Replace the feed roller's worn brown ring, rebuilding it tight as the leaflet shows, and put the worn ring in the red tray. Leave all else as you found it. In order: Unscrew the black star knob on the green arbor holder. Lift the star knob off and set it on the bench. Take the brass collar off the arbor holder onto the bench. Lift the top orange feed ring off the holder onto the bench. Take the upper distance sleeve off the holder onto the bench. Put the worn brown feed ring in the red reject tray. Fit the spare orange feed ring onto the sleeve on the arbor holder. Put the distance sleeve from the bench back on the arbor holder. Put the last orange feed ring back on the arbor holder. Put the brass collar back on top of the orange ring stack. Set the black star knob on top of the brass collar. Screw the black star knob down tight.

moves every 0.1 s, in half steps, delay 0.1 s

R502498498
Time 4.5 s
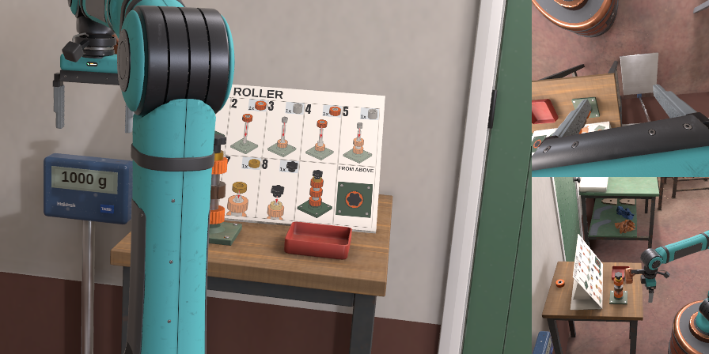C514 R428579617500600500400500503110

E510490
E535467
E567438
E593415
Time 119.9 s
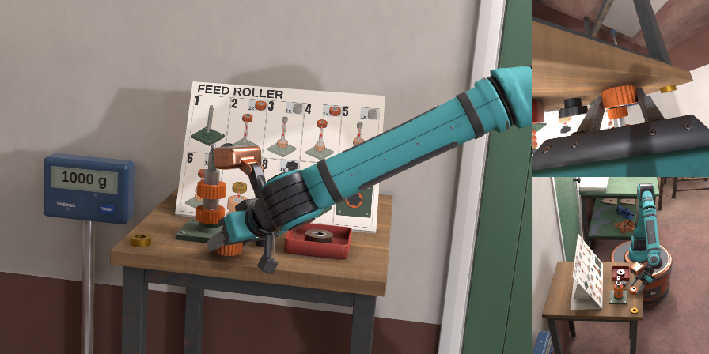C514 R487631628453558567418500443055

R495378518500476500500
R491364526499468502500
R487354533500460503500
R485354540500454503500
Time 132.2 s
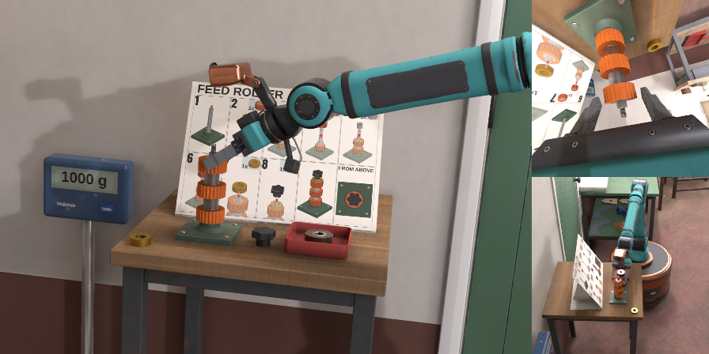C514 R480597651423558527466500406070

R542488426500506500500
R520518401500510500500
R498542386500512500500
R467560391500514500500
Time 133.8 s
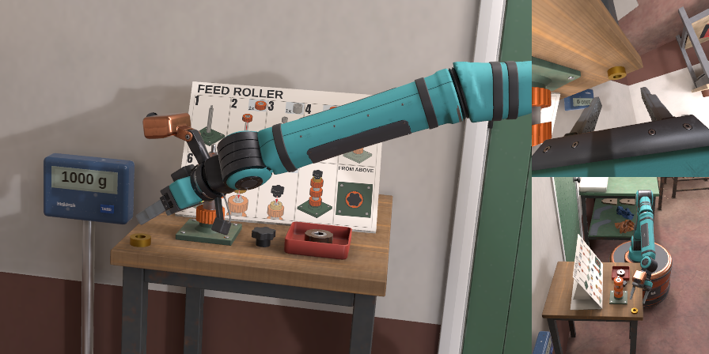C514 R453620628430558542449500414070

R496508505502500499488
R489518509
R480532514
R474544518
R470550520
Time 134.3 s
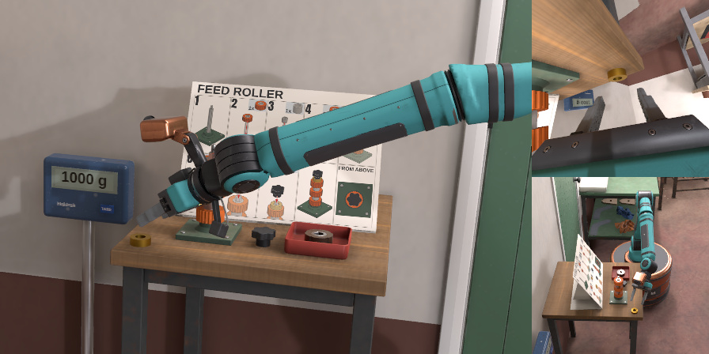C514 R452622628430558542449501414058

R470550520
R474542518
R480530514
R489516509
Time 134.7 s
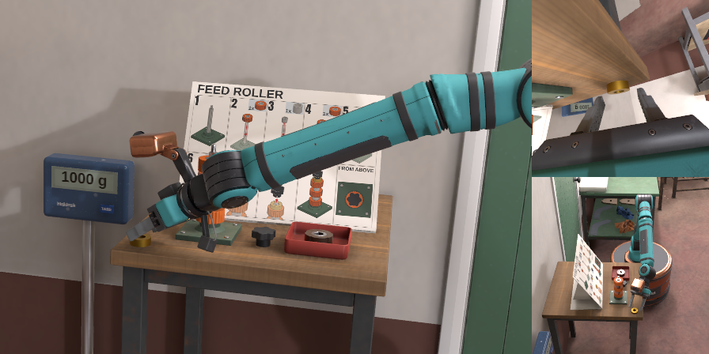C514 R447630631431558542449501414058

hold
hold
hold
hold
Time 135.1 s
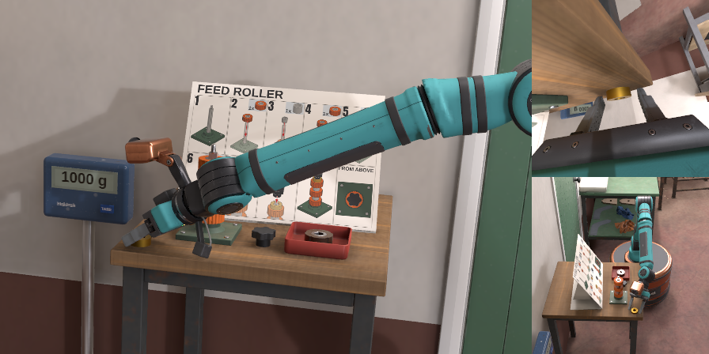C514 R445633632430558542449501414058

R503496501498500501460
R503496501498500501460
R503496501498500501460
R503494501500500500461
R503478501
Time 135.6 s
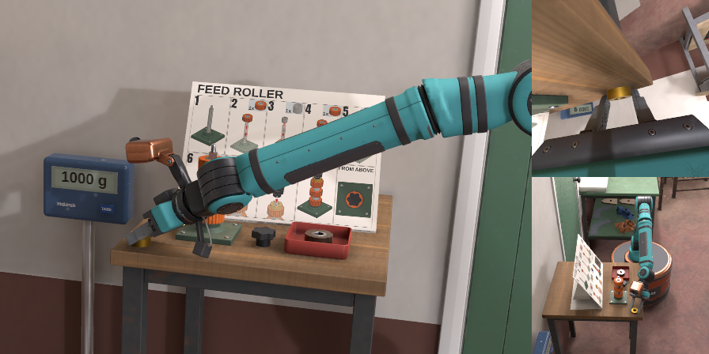C514 R445633632430558542449500414039

R504456500
R514422501500498500500
R525396503500496500500
R544376507500492500500
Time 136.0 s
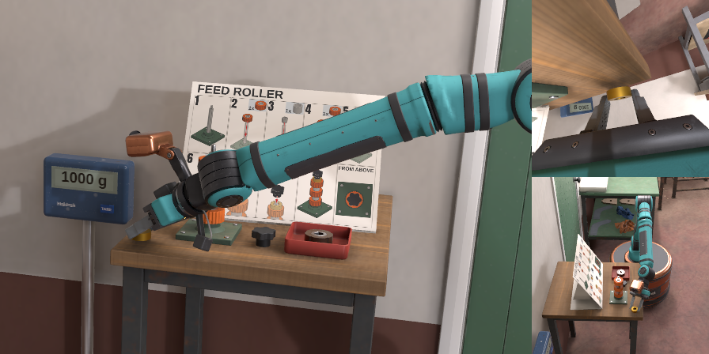C514 R446628632430558542449500414039

R558364508501488502500
R571362514501486502500
R579362522499484503500
R582368536498484501500
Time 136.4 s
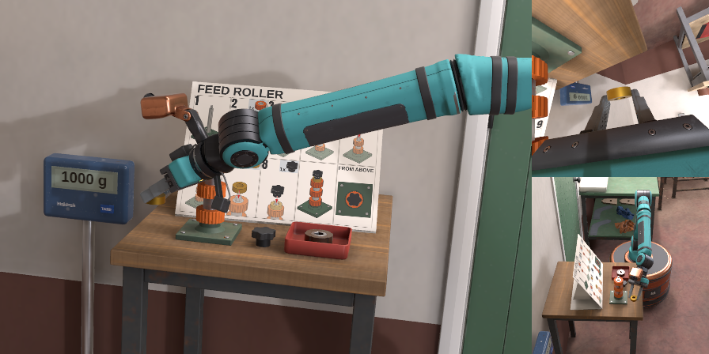C514 R453609633428558538453500412039

R585376549498484501500
R588388562500484500500
R587404575500484500500
R578430575500486500500
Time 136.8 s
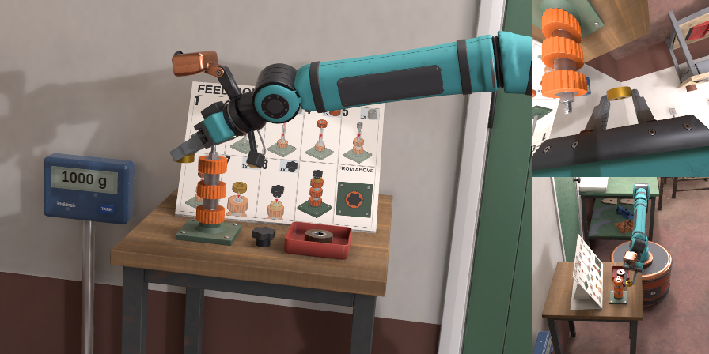C514 R465591640425558532461500408039

R564460567500490500500
R542492548
R525512529
R514518514
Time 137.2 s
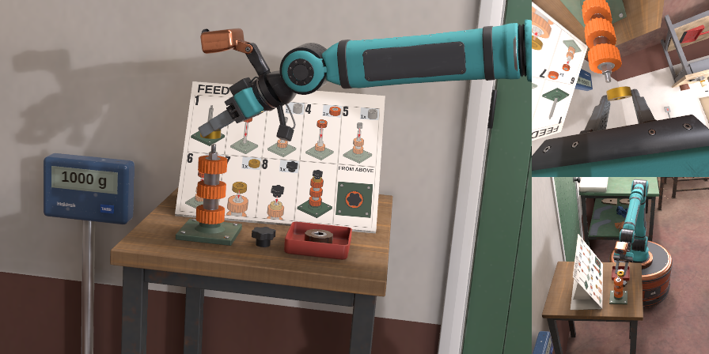C514 R475583650423558527467499406039

hold
hold
hold
hold
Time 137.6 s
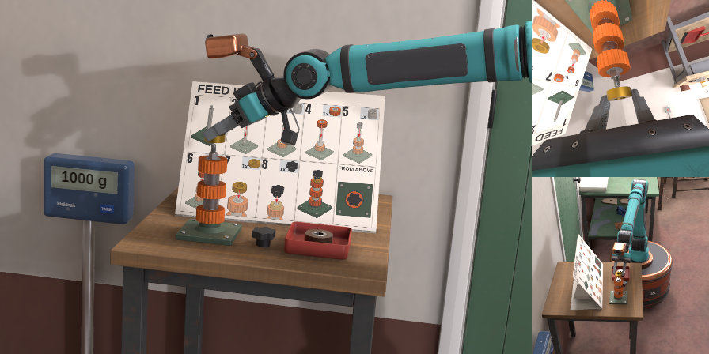C514 R477585652423558527467500406039

hold
R503500501501498502500
R501506502
R501510502
R500512500
R502512499
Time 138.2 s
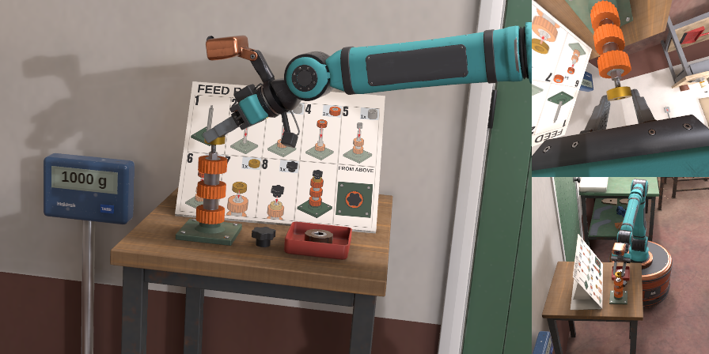C514 R477586652423558526467500405039

R504512499
R504512499
R502514499
R502514499
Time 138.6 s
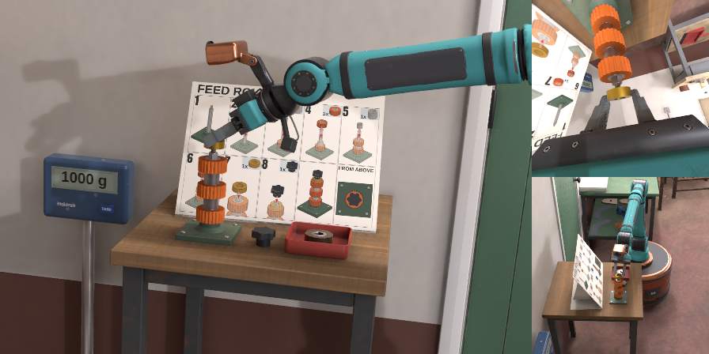C514 R477589652423558526468500405039

R503512501
R503512501
R503512501
R502512499
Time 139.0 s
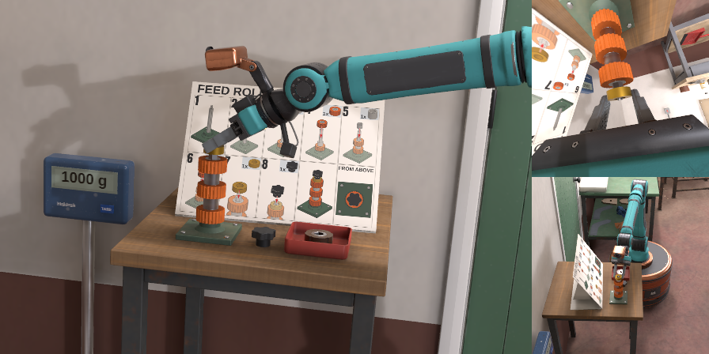C514 R477591652423558526468500405039

R502512499
R504508499
hold
hold
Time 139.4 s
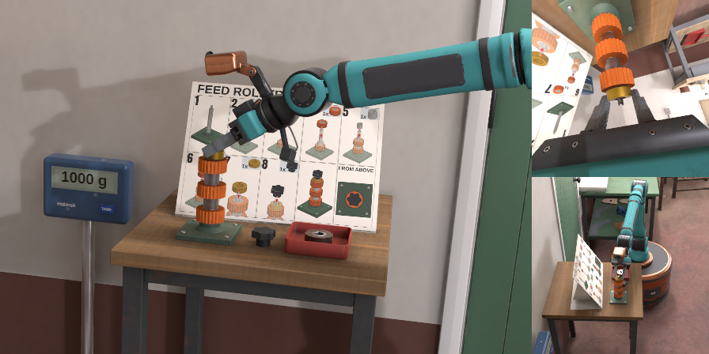C514 R477594652423558526467500405039

hold
R502498499500500500525
hold
hold
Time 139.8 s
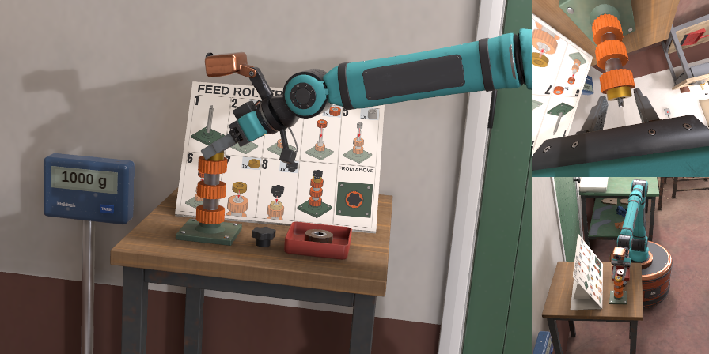C514 R477594652423558526468500405058

hold
R504496501
R514486497
R529474492
R545462484499498496500
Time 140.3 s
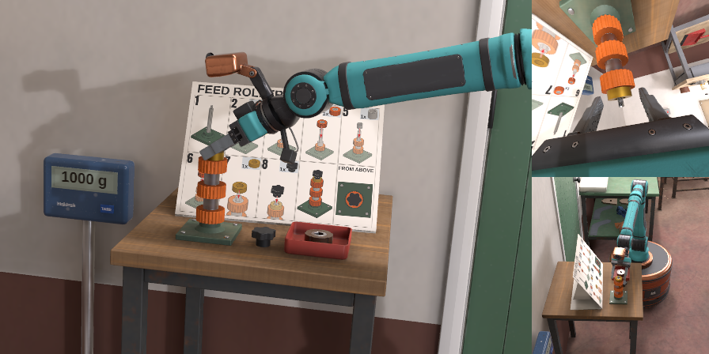C514 R477594652423558526468500405064

R558462478497494491500
R563488474493484475500
R564524470490472457500
R564564469486458437500
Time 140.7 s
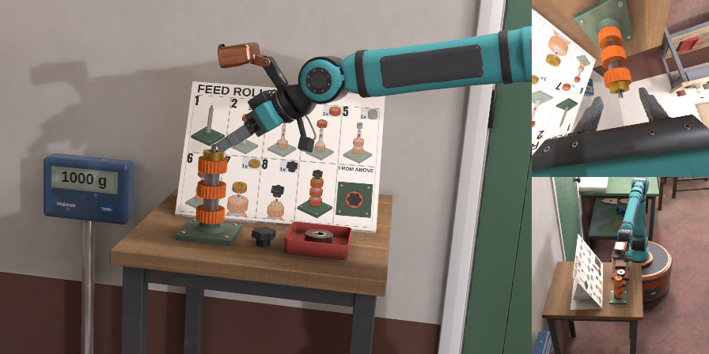C514 R486590649426563522471500404064

R564588468487450423500
R565600469491444414500
R566602470497442411500
R566598475502444414500
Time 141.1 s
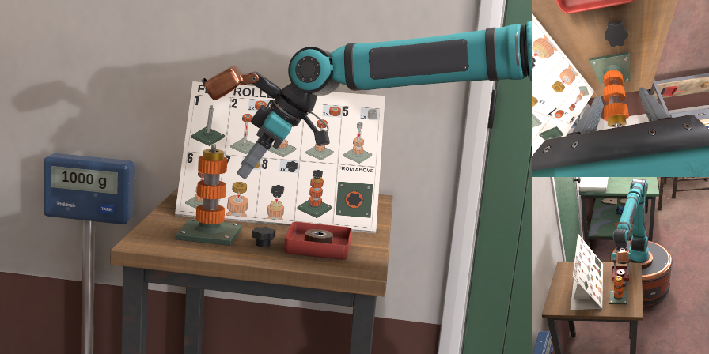C514 R495603644452588503496502400064

R564590480506450420500
R551570486507460434500
R538550492507470453500
R524528495504482470500
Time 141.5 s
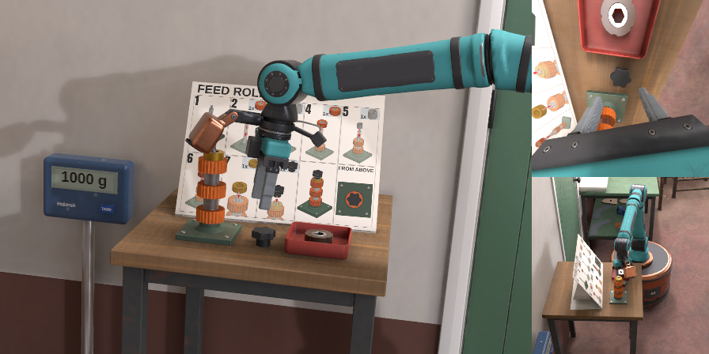C514 R503616641490600498523501403064

hold
hold
hold
hold
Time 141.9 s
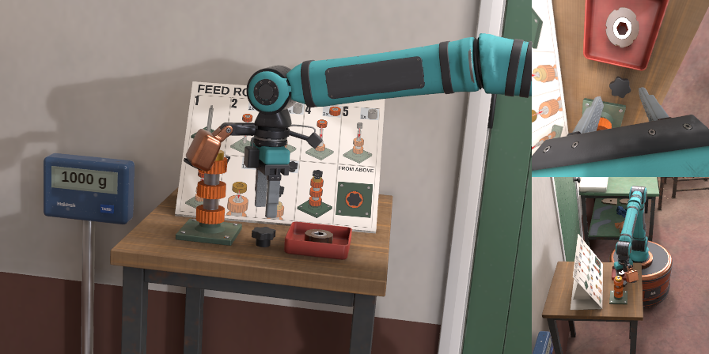C514 R505619641500600499528500404064

hold
hold
R502514501
R502532501
R502554501
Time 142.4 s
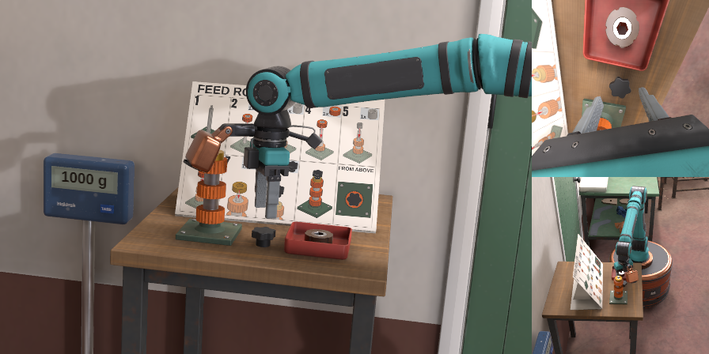C514 R505620641500600499528499404064

R502566501502498501500
R504564499
R504552499
R504532499
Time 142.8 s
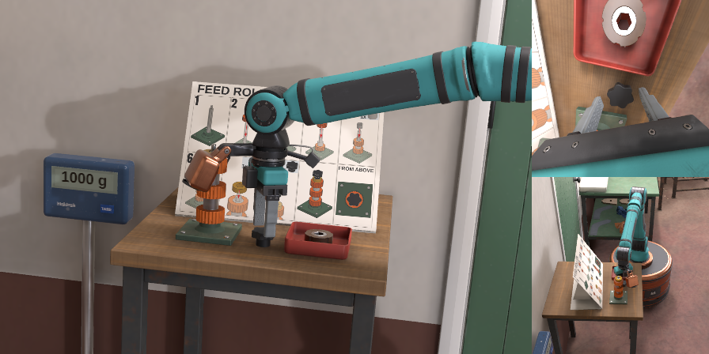C514 R505629641500600500529500404064

hold
R502504501
hold
hold
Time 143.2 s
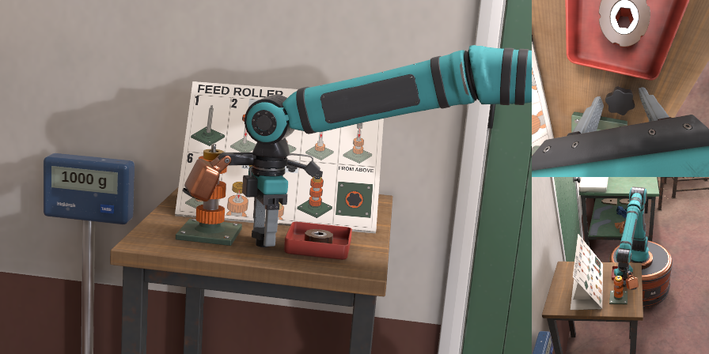C514 R505633641500600500529500404064

R502498501500500500460
R502498501500500500460
R502498501500500500460
R502494501500500500490
R502480501500500500490
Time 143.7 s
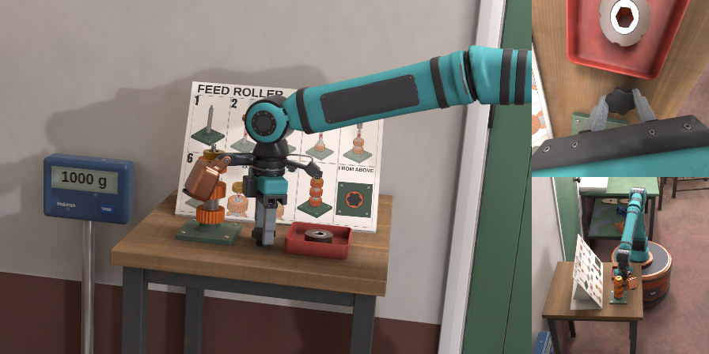C514 R505633641500600500529500404042

R502462501500498500490
R500432500500484500500
R497408503500464500500
R492392506500436500500
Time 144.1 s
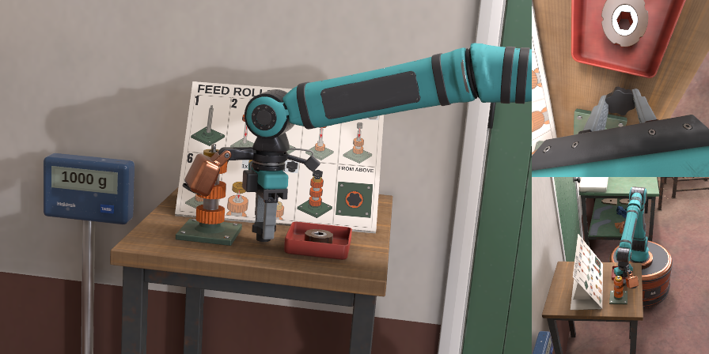C514 R505629641500600500531500405042

R488386508498412499500
R485386508498394499500
R482390510498386499500
R477394512500384500500
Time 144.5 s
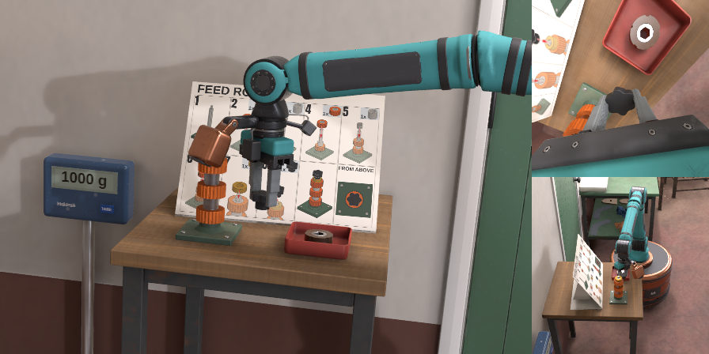C514 R503612642500600500565500424042

R470400515500382500500
R462406519500382500500
R453414522500382500500
R444422524500382500500
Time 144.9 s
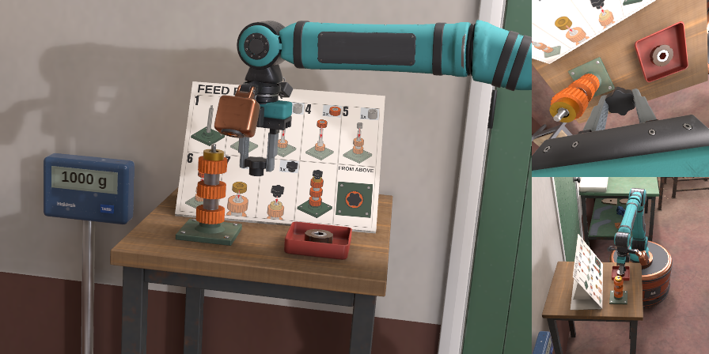C514 R499597644500600500597500476042

R436428525500382500500
R430438529500384500500
R425448529500388500500
R430468528500402500500
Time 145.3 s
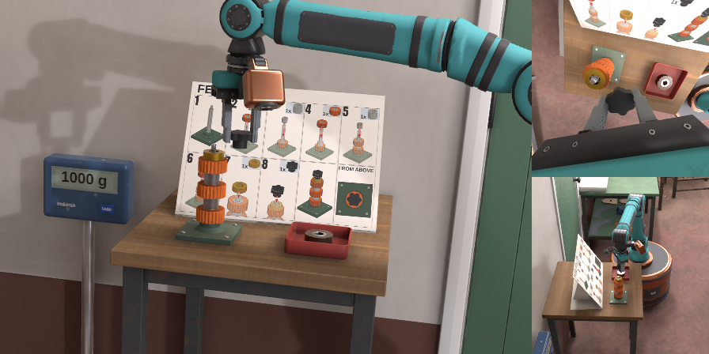C514 R490586647500600500593500538042

R442490523503420499500
R461510517503446500500
R476522510501468501500
R491518505
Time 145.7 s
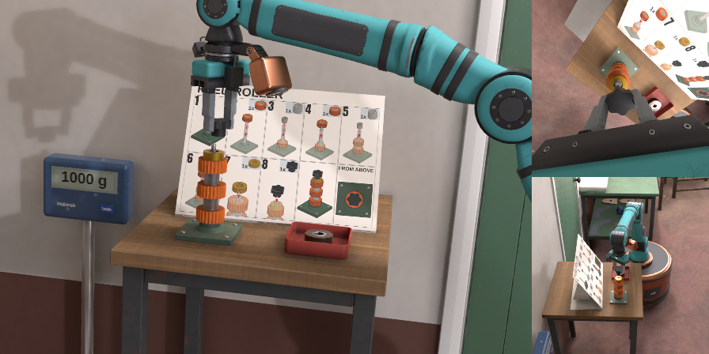C514 R480583651500600500565500576042

R497510502500494500500
R501502502
hold
hold
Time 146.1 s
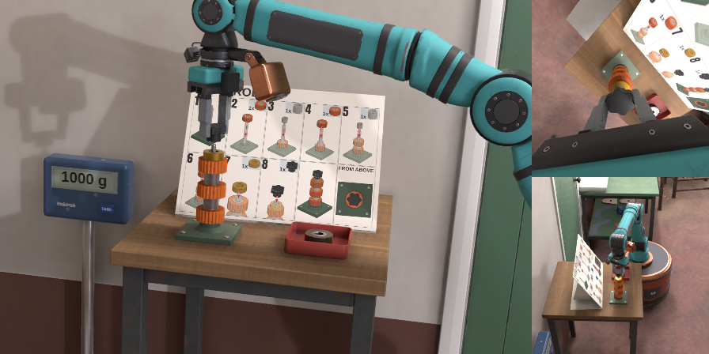C514 R478585652500600500560500580042

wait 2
R503502500
R503506500
R503510500
R504512499
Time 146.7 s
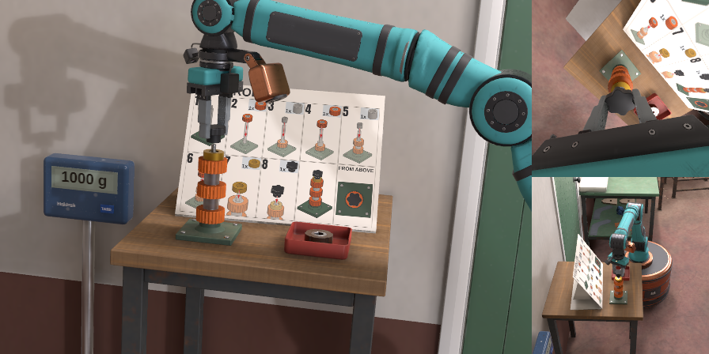C514 R478586652501600500560499580042

R506512501
R506512501
R503510500
R503504500
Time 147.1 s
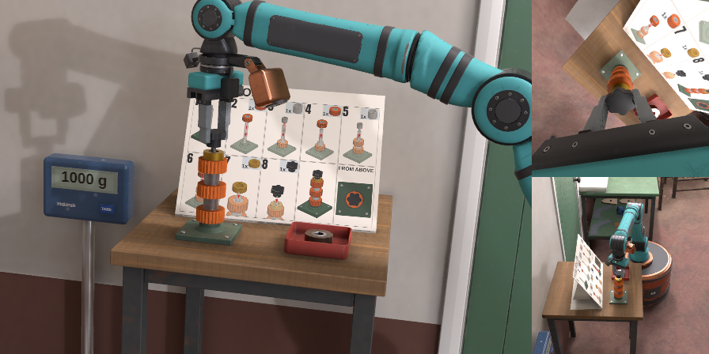C514 R478588652501600500560499580042

hold
hold
R503498500500544500500
R504498502500590500500
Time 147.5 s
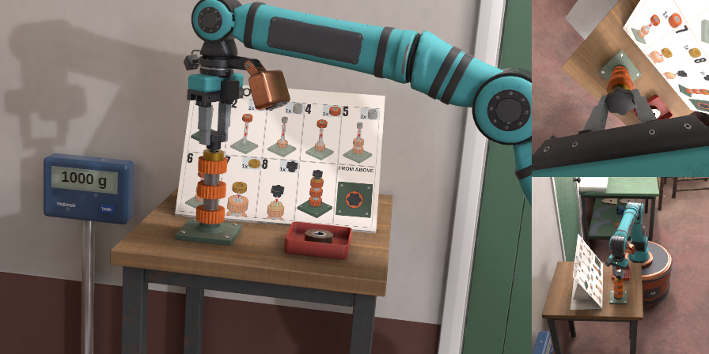C514 R478589652500600500563500578042

R504498502500630500500
R504498501500646500500
R504498501500650500500
R504498501500652500500
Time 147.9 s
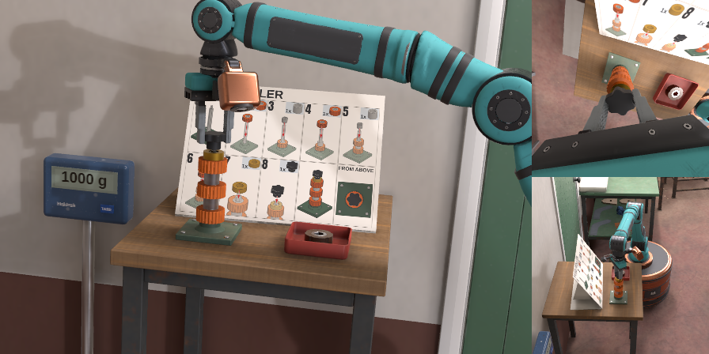C514 R478589652500600500596500528042

R504498501500652500500
R504498500500654500500
R504498501500654500500
R504498500500654500500
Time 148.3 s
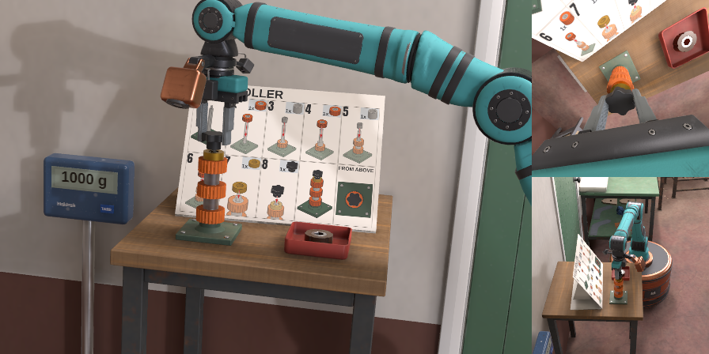C514 R479589652500600500586500450042

R503498500500652500500
R503498500500652500500
R503498499500652500500
R503498499500654500500
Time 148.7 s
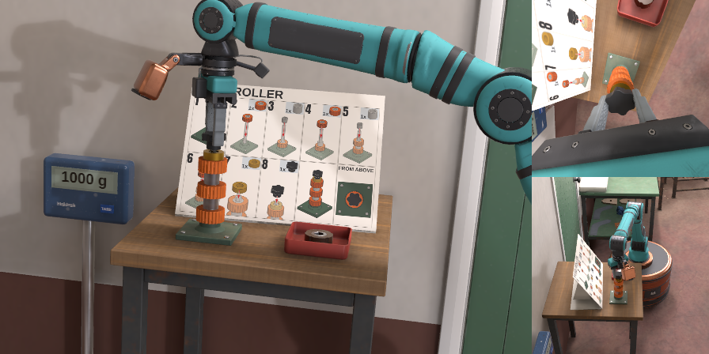C514 R479589652500600500523500403042

R502498500500654500500
R502498500500654500500
R502498499500652500500
R503498501500652500500
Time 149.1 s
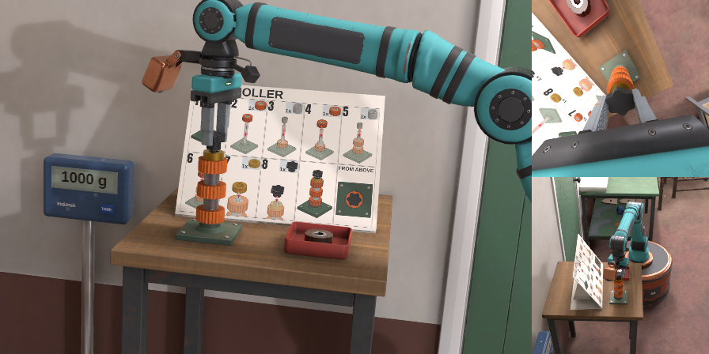C514 R479589651500600500437500423042

R503498500500652500500
R502498501500654500500
R502498501500654500500
R502498501500654500500
